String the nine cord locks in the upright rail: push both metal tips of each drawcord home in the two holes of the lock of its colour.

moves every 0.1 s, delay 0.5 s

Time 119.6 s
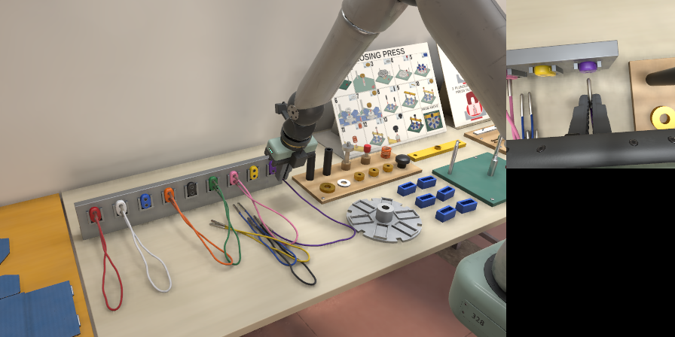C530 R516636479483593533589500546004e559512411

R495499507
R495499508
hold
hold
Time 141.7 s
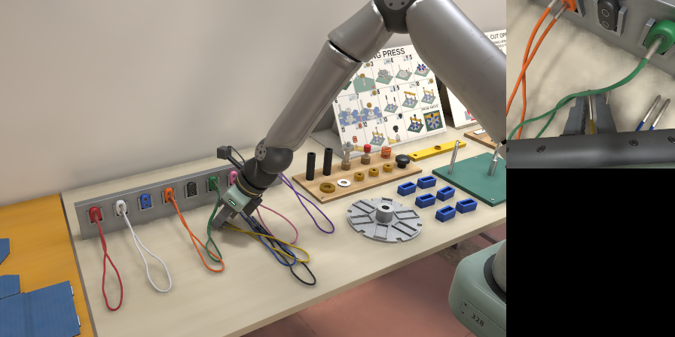C530 R479648446448584516539506592012e559524426

hold
R500501500
hold
hold
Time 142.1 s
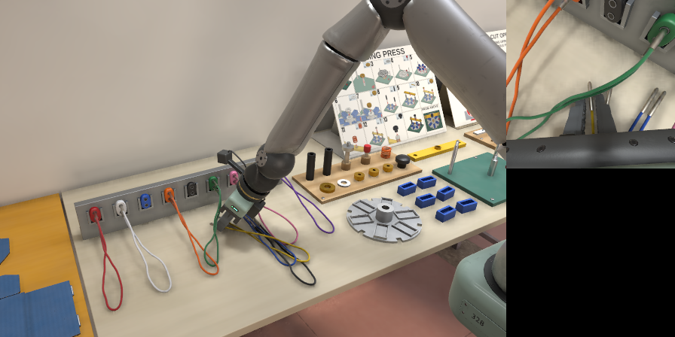C530 R480649445450584521539500592012e556522421

hold
hold
hold
hold
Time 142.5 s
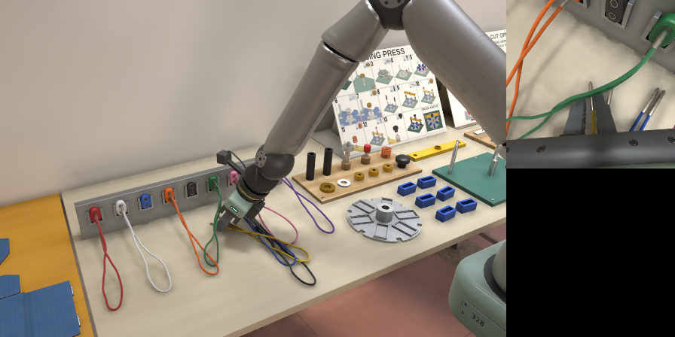C530 R480649445450584521539500592012e556522421

hold
hold
hold
hold
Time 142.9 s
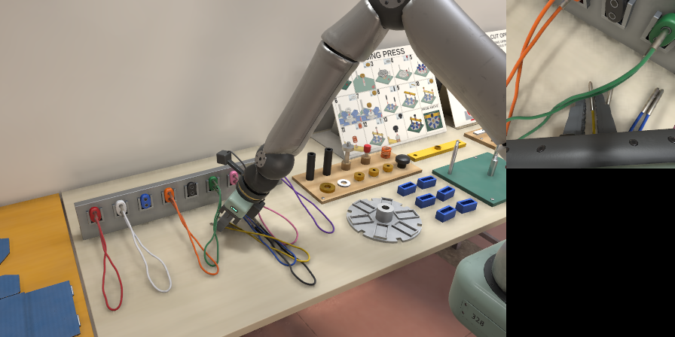C530 R480649445450584521539500592012e556522421

hold
hold
hold
hold
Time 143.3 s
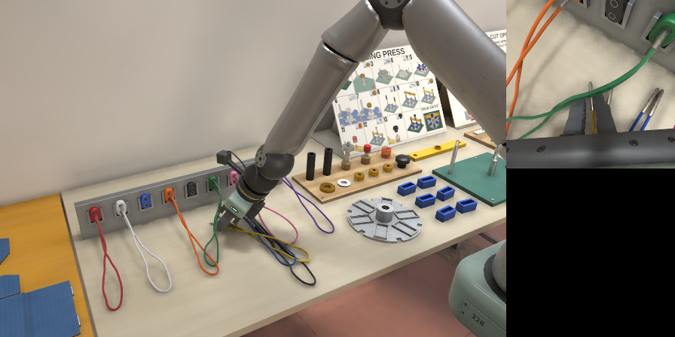C530 R480649445450584521539500592012e556522421

hold
hold
hold
hold
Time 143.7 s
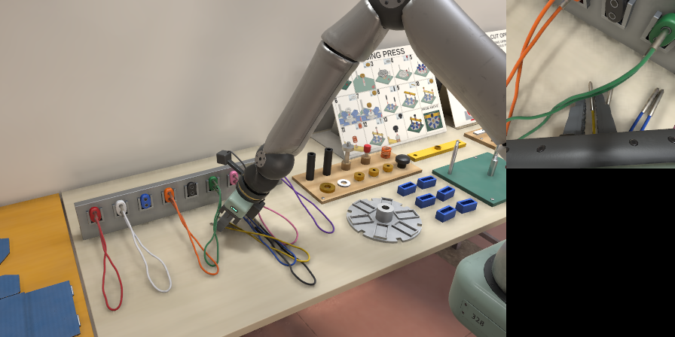C530 R480649445450584521539500592012e556522421

hold
hold
hold
R500501500500500500488
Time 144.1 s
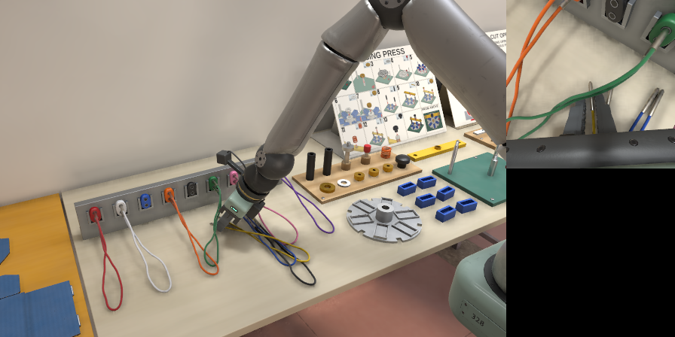C530 R480649445450584521539500592012e556522421

hold
hold
hold
hold
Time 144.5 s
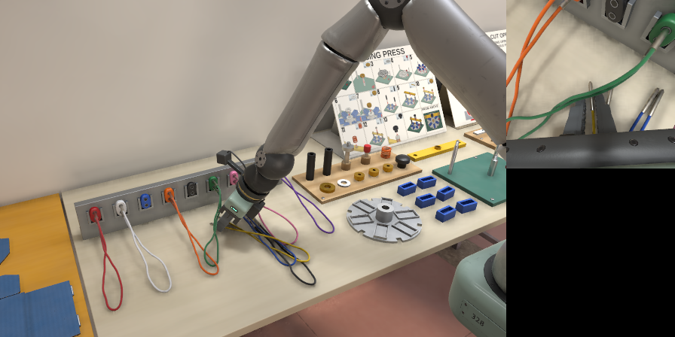C530 R480649445450584521539500592008e556522421

R501496501
R503492502500502500500
R507491504500508500500
R511493505500514500500
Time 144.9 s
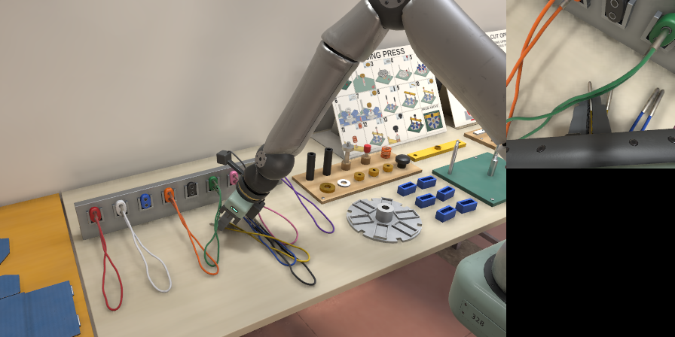C530 R480649445450584521539500592004e556522421

R514495506500519500500
R516496508500522500500
R514494507500523500500
R512489506501523499500
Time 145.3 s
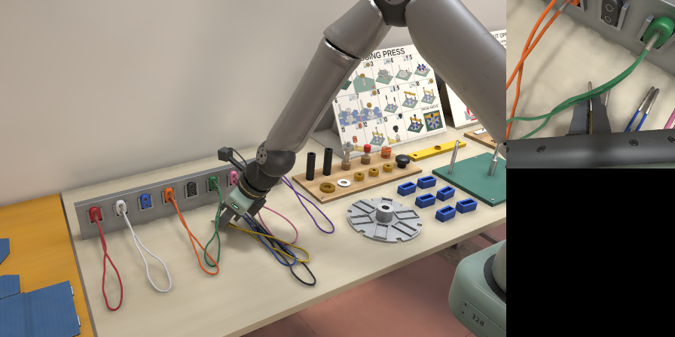C530 R483646446452584525546500589004e556520418

R509481504501517499500
R506474503500511500500
R508469506500507500500
R510466508500504500500
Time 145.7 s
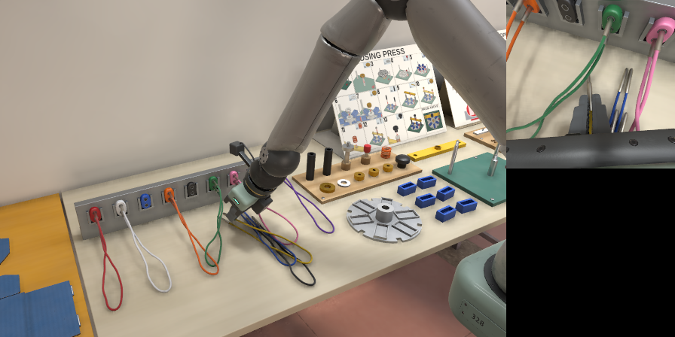C530 R488644449460584537569501572004e551516406

R521473516500504500500
R531485526500506500500
R532503530500506499500
R526516529500506499500
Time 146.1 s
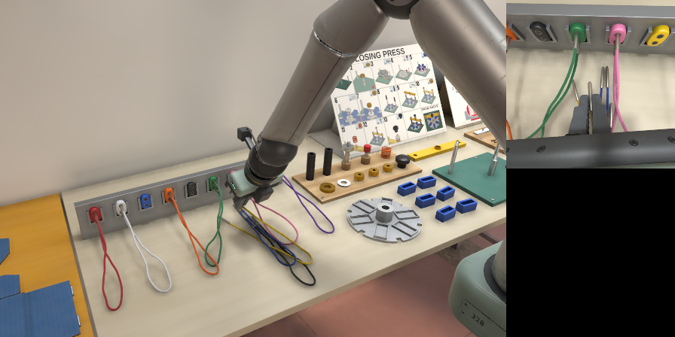C530 R492631451469584545582500557004e547511385

R512523525500505500500
R500522519500503500500
R494516513
R494508511
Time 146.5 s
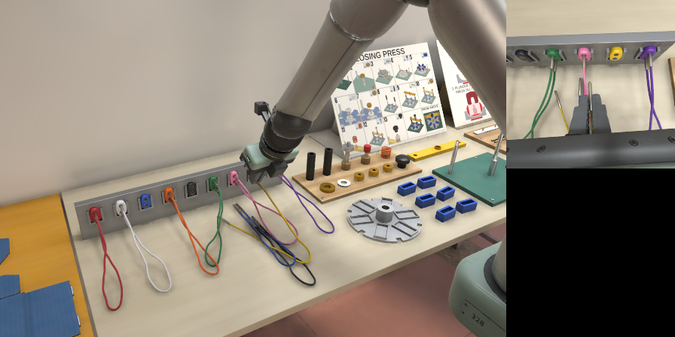C530 R503626460472584547586500551004e551507385

R496502508
R498500504
hold
hold
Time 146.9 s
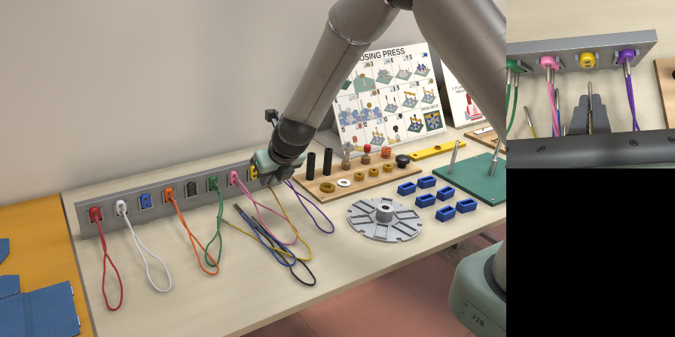C530 R505635469475584548589500546004e550512398

hold
R497500505
R494500509
R494500509
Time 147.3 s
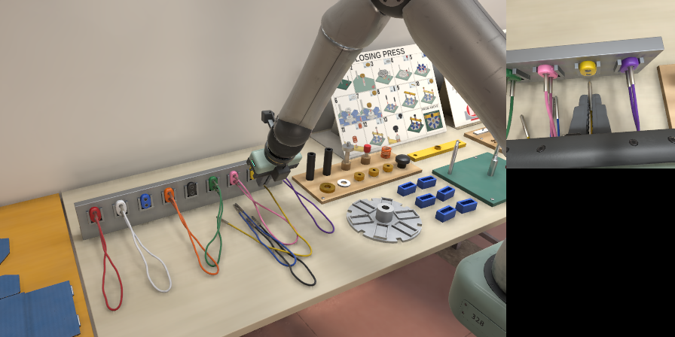C530 R504636472475584548589500546004e549514399

R496498508
R496499507
R495499509501500501500
R496499508
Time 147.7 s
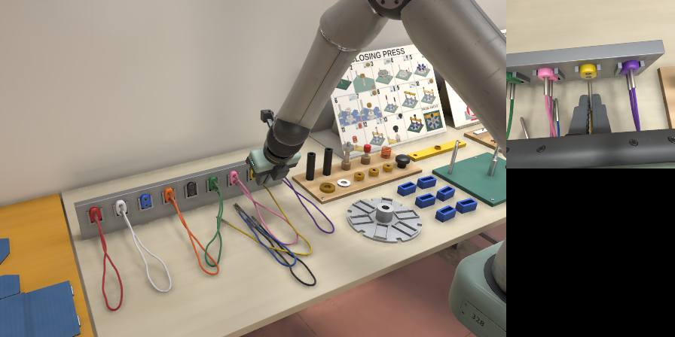C530 R503636474475584548589500546004e547515398

R496499508
hold
hold
hold
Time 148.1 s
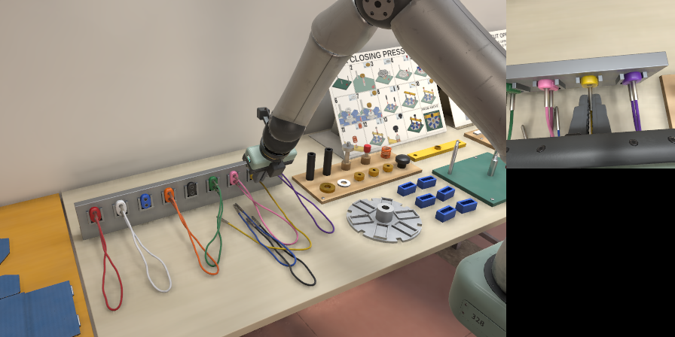C530 R502636476475584547589500546004e545517398

R499499501
R500499500
hold
hold
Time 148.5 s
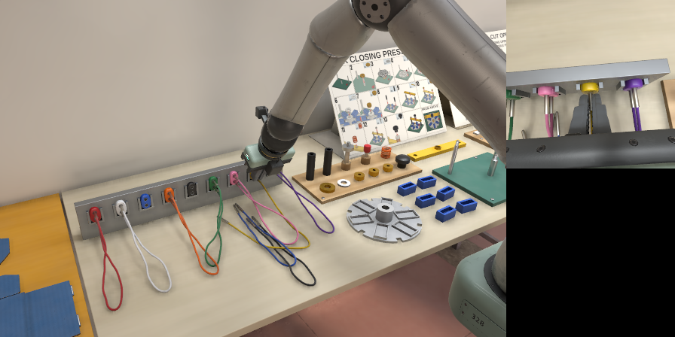C530 R501636478475584548589500546004e545518398

hold
hold
hold
hold
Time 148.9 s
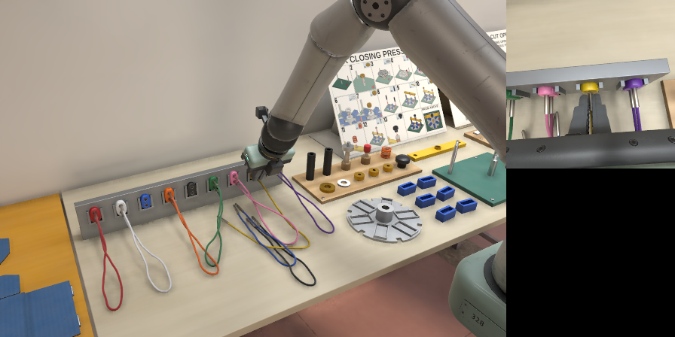C530 R501636478475584548589500546004e545518399

hold
hold
R500500500500500500510
R500500499500500500509
